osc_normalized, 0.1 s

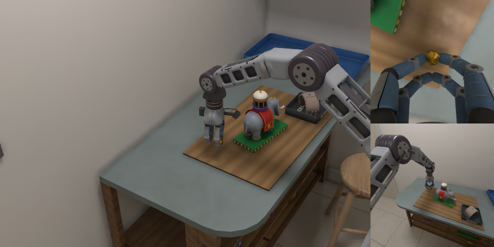R 990 -73 71, 1 0 -100, -34 94 0, 18, tips 18 -16 146, 18 17 146, -18 5 142, -18 -6 142. Base. Camera 244 1106 1131, 49 -66 -58, -82 -57 -5

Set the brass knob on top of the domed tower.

[-0.022, -0.044, 0.168, 0.003, -0.001, 0.097, 0.96, 0.000, 0.000, 0.000, 0.000, 0.000, 0.000, 0.000, 0.000, 0.000, 0.000, 0.000, 0.000, 0.000, 0.000, 0.000]
